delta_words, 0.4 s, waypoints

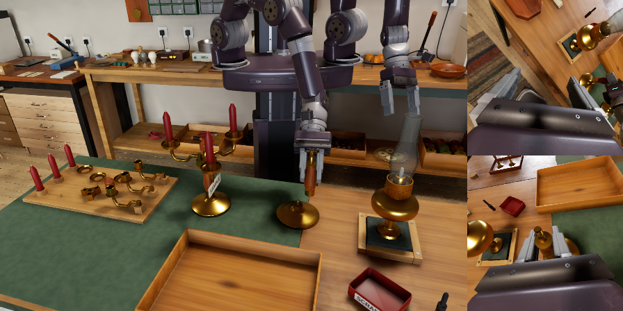R 172 489 739, -17 59 -79, -98 1 22, 30. L 462 398 920, 1 83 -55, -90 -24 -38, 94. Base. Camera 633, -3 49 87, 100 5 0

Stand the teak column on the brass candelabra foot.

R left 27 away 6 tipaway 0 close 10 L left 1 tipaway 0 B500500500
